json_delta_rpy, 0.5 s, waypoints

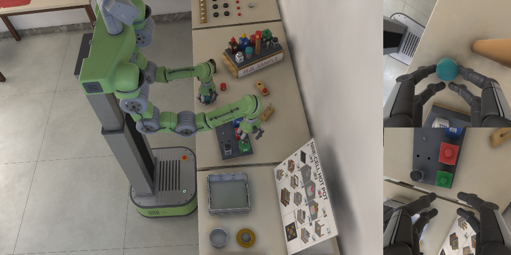R 551 -198 170, 0 0 -100, 93 37 0, 40, tips 19 -28 146, 18 28 147, -18 28 146, -18 -28 146. L 357 165 21, 0 1 -100, 87 50 1, 35, tips 18 25 146, 18 -26 146, -18 -10 142, -18 11 142. Base. Camera 424 -1126 1612, -9 57 -82, 99 -1 -11

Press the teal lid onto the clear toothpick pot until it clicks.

{"right": {"position": {"x": -0.2, "y": 0.0, "z": 0.0}, "thumb": {"thumb_x": -0.2, "thumb_y": 0.3, "thumb_z": 0.0}, "index": {"index_x": 0.0, "index_y": 0.1, "index_z": -0.1}, "middle": {"middle_x": 0.0, "middle_y": 0.3, "middle_z": 0.1}, "ring": {"ring_x": 0.0, "ring_y": -0.2, "ring_z": 0.0}}, "left": {"position": {"x": 17.9, "y": -58.2, "z": 64.9}, "rotation": {"roll": 0.1, "pitch": 0.0, "yaw": -13.2}, "grip": 0.16, "thumb": {"thumb_x": 0.0, "thumb_y": -12.5, "thumb_z": -3.9}, "index": {"index_x": 0.0, "index_y": 17.1, "index_z": -5.1}, "middle": {"middle_x": 0.0, "middle_y": 0.5, "middle_z": -0.3}, "ring": {"ring_x": 0.0, "ring_y": -1.3, "ring_z": -0.4}}, "base": {"forward": 0.1, "left": 0.0, "turn_left": 0.0}}
